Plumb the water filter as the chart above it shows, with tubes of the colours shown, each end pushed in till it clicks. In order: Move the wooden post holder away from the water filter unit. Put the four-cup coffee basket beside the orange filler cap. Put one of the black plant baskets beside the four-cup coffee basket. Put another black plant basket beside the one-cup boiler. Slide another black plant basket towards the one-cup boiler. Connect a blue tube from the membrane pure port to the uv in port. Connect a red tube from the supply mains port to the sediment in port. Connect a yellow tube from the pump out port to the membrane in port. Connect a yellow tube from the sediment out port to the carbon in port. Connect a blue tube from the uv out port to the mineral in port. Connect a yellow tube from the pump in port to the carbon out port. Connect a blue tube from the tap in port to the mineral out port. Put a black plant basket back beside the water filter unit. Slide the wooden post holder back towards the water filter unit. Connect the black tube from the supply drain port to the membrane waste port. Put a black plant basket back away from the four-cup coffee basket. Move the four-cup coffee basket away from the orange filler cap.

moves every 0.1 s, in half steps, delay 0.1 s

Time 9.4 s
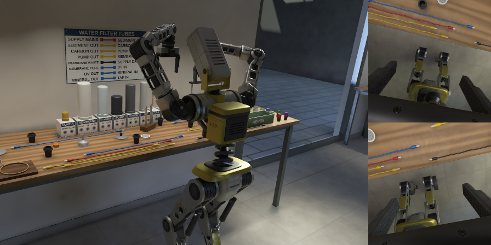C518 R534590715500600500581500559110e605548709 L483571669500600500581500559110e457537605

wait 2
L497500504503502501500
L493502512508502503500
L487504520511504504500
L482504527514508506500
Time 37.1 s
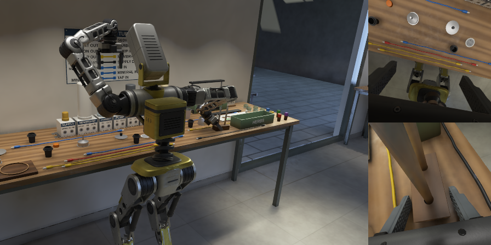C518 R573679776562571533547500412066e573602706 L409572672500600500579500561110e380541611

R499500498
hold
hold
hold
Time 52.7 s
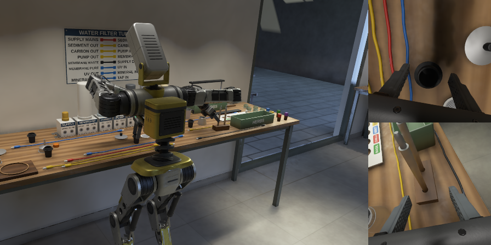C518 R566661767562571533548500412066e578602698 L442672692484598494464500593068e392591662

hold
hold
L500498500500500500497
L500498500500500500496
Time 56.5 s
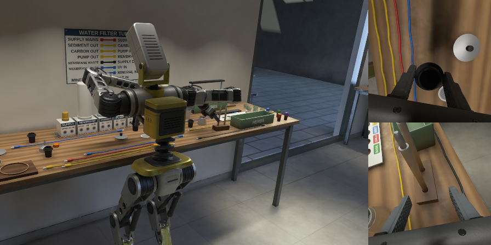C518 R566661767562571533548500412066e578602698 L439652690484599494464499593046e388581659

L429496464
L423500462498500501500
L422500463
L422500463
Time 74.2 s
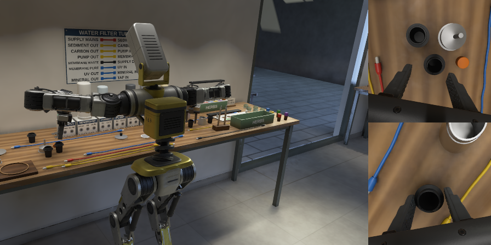C518 R525673780502599517599500484050e566601715 L350659642484599494464500593060e353592574

hold
R500500500500500500497
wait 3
R500494500
R500488500
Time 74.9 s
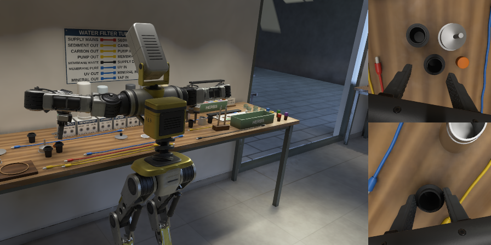C518 R525673780502599517599500484046e566601715 L350659642484599494464500593060e353592574

R502486508
R504488518
R505492524
R507498528502500499500
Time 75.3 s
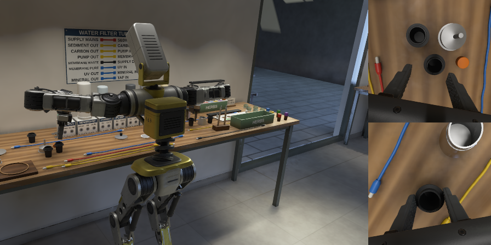C518 R525670782502599517599500484046e565601715 L350659642484599494464500593060e353592574

R508506525
R506512522
R503512512
R502510504
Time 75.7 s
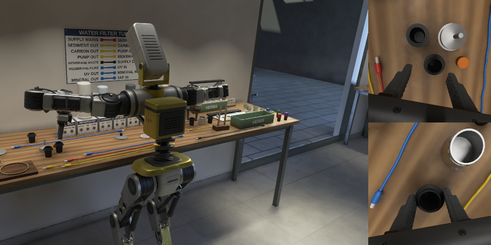C518 R527671787503598518599500484046e563601718 L350659642484599494464500593060e353592574

R500506500
R500502500500500500514
hold
hold
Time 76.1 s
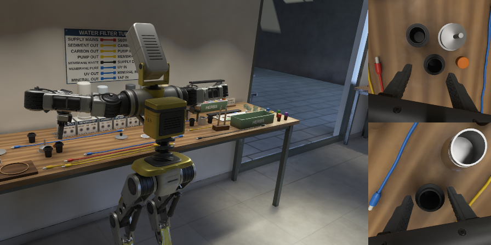C518 R527673787503598518599500484060e562601718 L350659642484599494464500593060e353592574

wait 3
R498488496 L492500502499500503466
R499472494 L482500504497498504500
R499456494 L468502507496496506500
R496452493500502500490 L452502510497496508500
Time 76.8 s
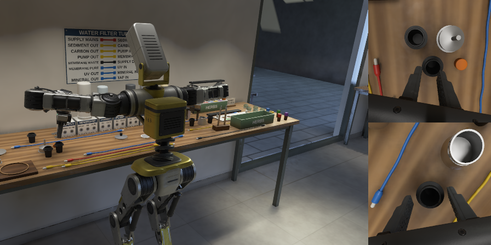C518 R527670787503598518599500484060e563601717 L348659642483598493464500593026e353592575

R480464487502506499500 L437502513496494511500
R459480480504508498500 L426502516494492514500
R434492470505510497500 L420504519495492516500
R415498459506512499500 L419504517495494516500
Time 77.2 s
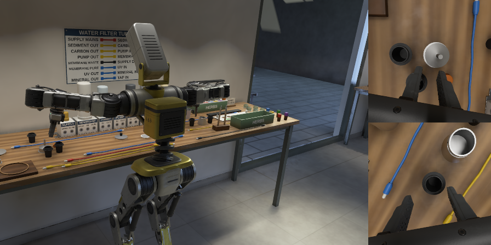C518 R522662784504598519598500481060e564600717 L335660645475596489459500591026e351591581

R406500455506514499500 L420502515492494515500
R404500454506514499500e464498531 L419500517492492515500
R403500452507514496500e455498535 L420502519494492514500
R405500451507514496500e446496540 L424502517494494514500
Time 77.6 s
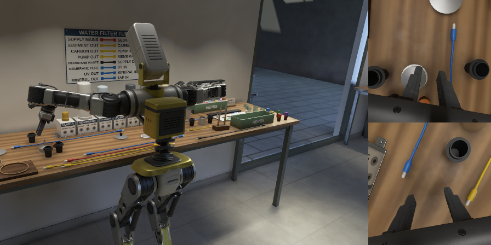C518 R505662775507597523596500472050e558600722 L319660648467593483455501589026e350591590

R406500453506514499500 L434502515494494514500
R406500453506514499500 L446500513496494511500
R405502451505514497500 L464500509497496508500
R403500452507512496500 L478500504
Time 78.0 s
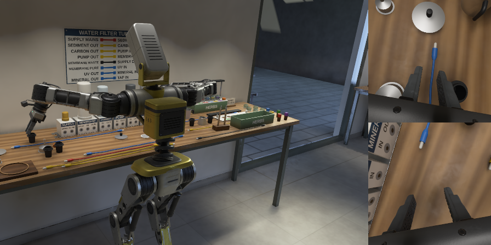C518 R481661763512595528592500461050e544600730 L302660652458588475450500586026e350592601

R404498454507512496500 L489500501
R406500453505514497500
R406500453505514497500
R406500453507514496500
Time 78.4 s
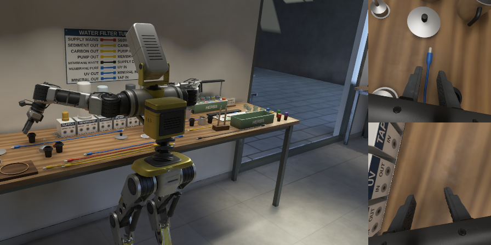C518 R463661754517593531589499454050e522601736 L299661652457587475449500586026e350593603

R405500451507514496500
R405500451507514496500
R405500451505512496500e385488474
R405500451505512496500e384480463 Le500494504
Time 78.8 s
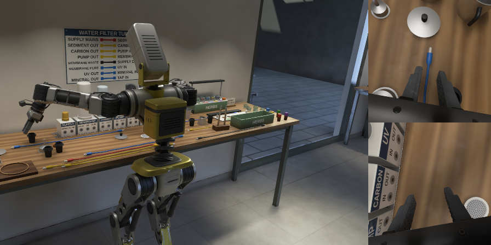C518 R442661743523591534583500444050e496603735 L299661652457587475449500586026e350593602

R405498451507514496500e385480452
R407498452507514496500e388486439
R411498455505512497500e398496432
R420498459505510497500e411506428
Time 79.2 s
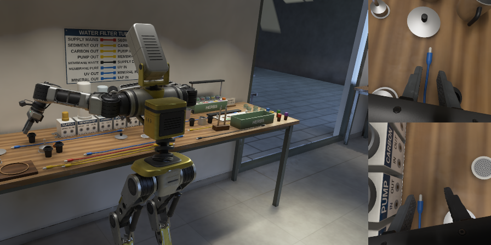C518 R418661731531588535575499434050e471599724 L299661652457587475449500586026e350592603

R442500468504506498500
R464502482502504499500
R484502495
R495500498
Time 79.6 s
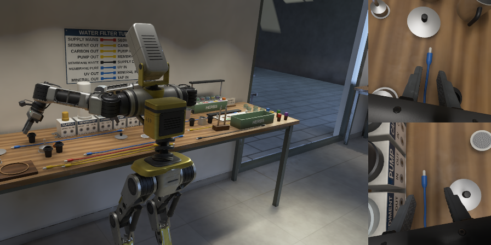C518 R405661724535587535571500430050e456601711 L299661652457587475449500586026e350592603

hold
hold
R503508505500502500500 L497506499500496500505
R507518510500504500500 L493512499500492500500
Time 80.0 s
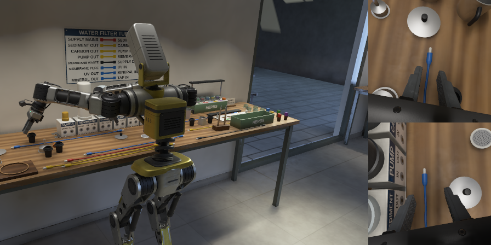C518 R404661724535587535571500430050e456601711 L299661652457587475449500586026e350592603

R512530514500504500500 L487524495500486500500
R514536515500504500500 L483534493500480500500
R513536514 L479542490498476501500
R513534514 L478544491498474501500
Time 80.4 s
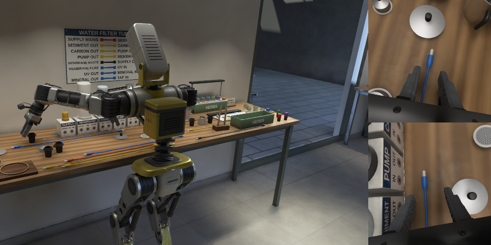C518 R406667726536587534569500428050e457604712 L297666651460587470440500580031e350595607

R513534514 L479542490500476500500
R513532514 L482536491500482500500
R512532512 L484532490501490502500
R512532510 L488530490
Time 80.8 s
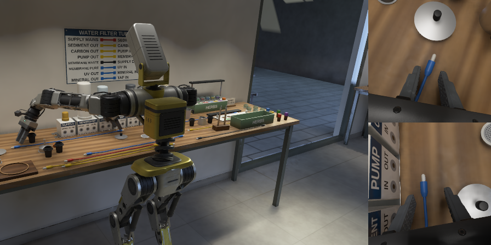C518 R409674729536587534569500427050e459608713 L292675649466586463427501569031e352603616

R512528510 L491526491
R509522509 L492520493500500500500
R504512505 L496510495
hold
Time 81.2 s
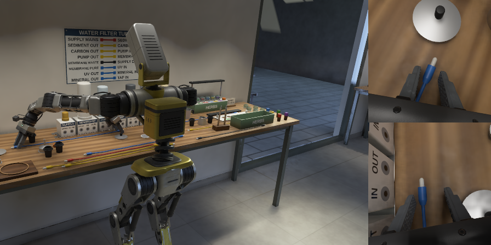C518 R412680731536587534569500428050e460611714 L290680647466586463426500567031e353607617

R501504502500500500500
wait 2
L498504496
R503506501
L498506496499500498500
hold
R503506501500500500486 L498506496500500500493
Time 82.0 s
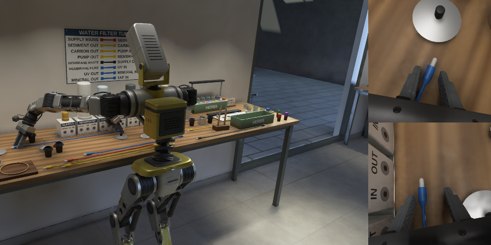C518 R412680731536587534569500428050e460611715 L290680647466587463426500567031e353607618

hold
hold
hold
R501506502502500499491 L498506496498500501496
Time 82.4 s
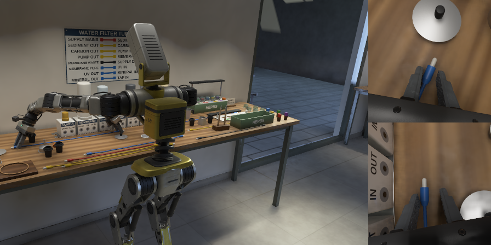C518 R412680731536587534569500427036e461610715 L290680647466587463426500567024e353607617

hold
R499506503500500500500
hold
R501506502500500500492 L498506496500500500496
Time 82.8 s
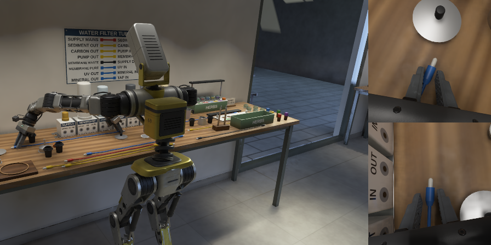C518 R412680731536587534569500427027e461611715 L290680647466587463426500567020e353607617

hold
hold
hold
R501506502500500500481 L498506496499500498492
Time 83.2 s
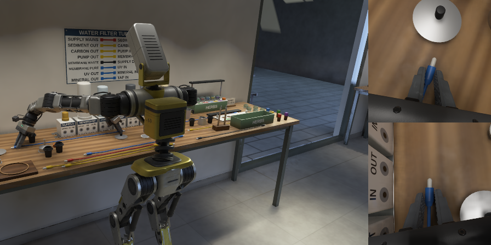C518 R412680731536587534569500427019e461611715 L290680647466587463426500567016e353607617

L498506496499500498492
L498506496500500500493
L499506498500500500493
L497506499500500500493
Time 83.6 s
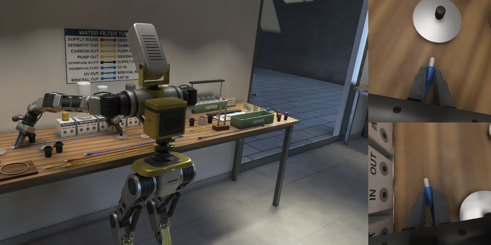C518 R412680731536587534569500427014e461611715 L290680647466587463426500567013e353607617

hold
hold
R498492501 L499492498
R498476501500498500500 L503476501
R505450496500492500500 L513450500498508501500
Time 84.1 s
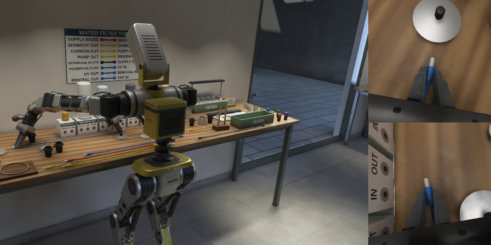C518 R412679731536587534569500428014e461610715 L290679647467587463426500568013e353606617

R515434490500484500500 L528434502498516501500
R526428489500474500500 L542428499500524500500
R532428489499466498500 L551428499501532497500
R535426485499464498500 L555426499499534498500
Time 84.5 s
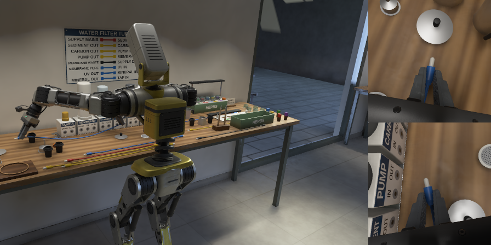C518 R416665730530587540579500439014e466601721 L297665647461586468437500578013e350596606

R536428487500464500500 L558428500500534500500e502458437
R536432491500464500500e551434522 L561432506500536500500
R536438496499464498500e553434516 L563438514499536498500
R535448503499466498500e554454516 L563448525499538498500
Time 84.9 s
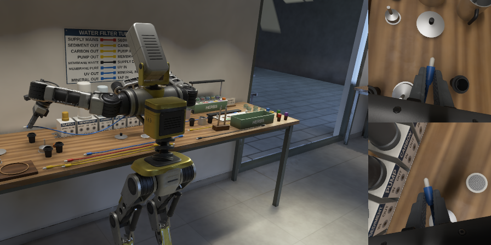C518 R423651727519587546592501461014e478588728 L308651648454586479457500590013e350587591

R532458511499468498500e560470517 L563456534499538498500
R530466521500470500500e562478517 L564464544500536500500
R529474528500470500500e561488515 L566476552500536500500
R527484536500472500500 L567486563500538500500
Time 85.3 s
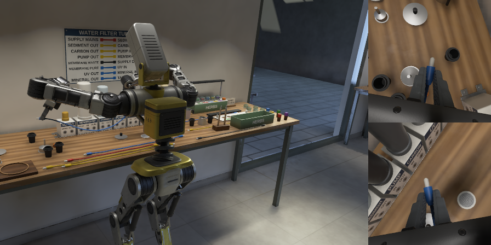C518 R431640730506587550599500488014e491580731 L324640656450586494488500599013e351583588

R525492541500476500500 L568492571499538498500
R525498546500476500500 L570498575499538498500
R526500548500476500500 L569502577500538500500
R526500548500476500500e562520508 L569502577500536500500
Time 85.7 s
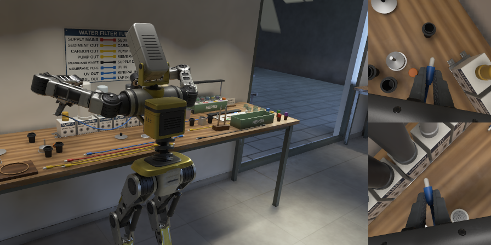C518 R436639740496587550600500508014e505580734 L339639672451587508517501599013e352581596

R525500546500476500500 L569500577502536499500
R525502546500476500500 L569500577502538499500
R525500546502476499500 L571500577500538500500e516488559
R525502546500476500500 L571502577500538500500e519490562
